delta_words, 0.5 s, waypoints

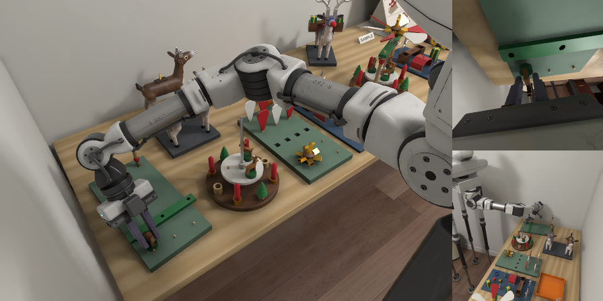R -196 627 408, 36 87 -34, 68 0 73, 22. Base. Camera 679, -3 67 74, 100 4 0

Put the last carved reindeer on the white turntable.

R down 2 away 1 tipaway 0 close 22 B500500500
